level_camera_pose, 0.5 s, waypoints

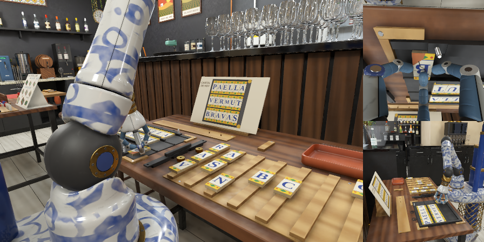R -156 292 750, 17 97 18, -30 -12 95, 22, tips 0 -30 132, 22 14 132, 0 0 127. Base. Camera 291, -1 25 97, 100 4 0
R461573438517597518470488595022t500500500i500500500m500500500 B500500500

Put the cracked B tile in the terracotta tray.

R465566435517597518470488595007t500504499i495493496m499501500
